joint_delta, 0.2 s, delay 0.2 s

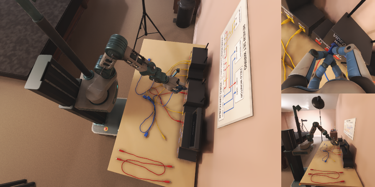R joints -64 74 26 118 -8 -6 91, 649 105 104, 68 2 -73, -10 -99 -11, 1, tips 0 -11 158, 30 0 157, 0 9 157, 8 0 142. Torso joints 574. Base. Camera 506 -336 1064, -13 36 -92, 99 11 -10

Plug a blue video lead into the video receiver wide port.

R484518511524500418495499t500511494i500500501m500486491r499500502 B500500500
